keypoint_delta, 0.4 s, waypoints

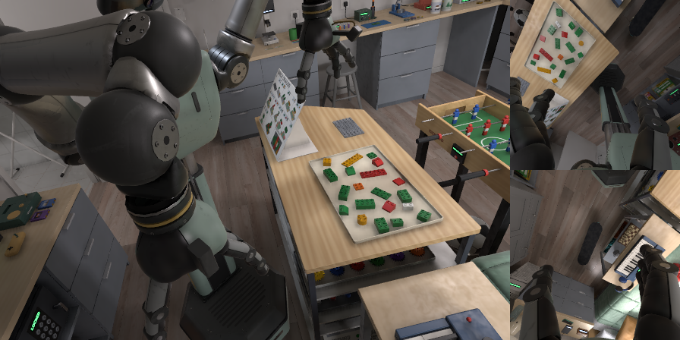R -122 347 214, 0 100 0, 72 0 69, 126, tips 0 -75 145, 23 74 147, 0 74 147, -23 74 147. L 102 307 706, 0 100 0, -70 0 -71, 125, tips 0 72 145, 23 -102 129, 0 -70 147, -23 -102 129. Base. Camera 1631, -11 60 79, 99 17 0

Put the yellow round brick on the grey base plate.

R501500500 L530583504535499509465499492t500486500i500500500m500518500r500500500 B500500500
